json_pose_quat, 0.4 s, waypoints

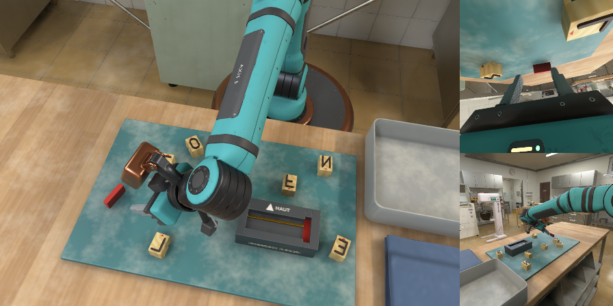R 785 -168 69, -9 -74 -67, 99 -12 0, 57. Camera 1080 98 745, -54 -17 -82, -30 95 1
{"arm": {"position": [0.785, -0.168, 0.069], "rotation": [0.270, 0.682, 0.607, -0.306], "gripper": 0.057}}

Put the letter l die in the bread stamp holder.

{"arm": {"position": [0.862, -0.115, 0.064], "rotation": [0.279, 0.660, 0.630, -0.300]}}
